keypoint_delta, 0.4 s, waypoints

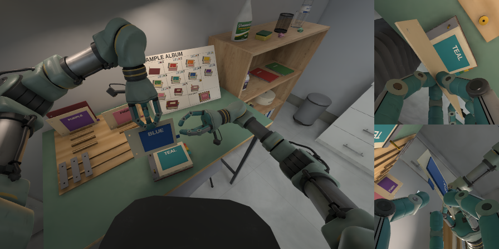R -13 406 360, -92 0 -38, 10 -97 -23, 22, tips 0 -19 147, 16 9 147, -16 9 147. L -121 348 327, 10 97 -24, -37 26 89, 0, tips 0 7 147, 6 -5 146, -5 -5 146. Base. Camera 559, 0 73 68, 100 0 0

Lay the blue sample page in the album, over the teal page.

R456499480501500501500500501t500500500i500500500m500500500 L500500500492505519508494481t500478486i476515480m523515480 B500500500
